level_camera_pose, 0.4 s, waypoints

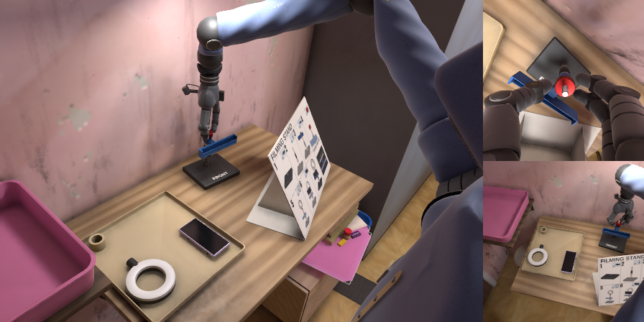R -64 680 1114, 0 100 0, 16 0 99, 36, tips 0 -30 176, 15 28 178, -15 28 178. Base. Camera 851, 4 58 81, 100 -8 0
R484670528500600500516500599036t500500500i500500500m500500500 B500500500

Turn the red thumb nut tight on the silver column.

R484670529500600500516500599026t500506500i500495500m500493500
